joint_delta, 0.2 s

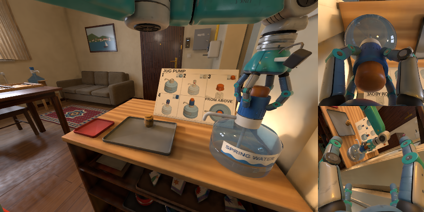R joints 20 107 52 140 -54 60 -60, 252 -195 523, 63 60 -50, 73 -68 10, 126, tips 0 -73 123, 72 0 123, 0 72 123, -72 0 123. L joints 95 15 -74 56 -88 90 -151, 532 0 196, 0 1 -100, -86 50 1, 53, tips 0 33 123, 34 0 123, 0 -34 123, -33 0 123. Torso joints 405. Head 35 22. Camera 152 54 295, 76 54 -37, 58 -82 0

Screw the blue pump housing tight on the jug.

R500499500500500500499500 L501496501490501501387485t500486496i480499494m500520494r520499493
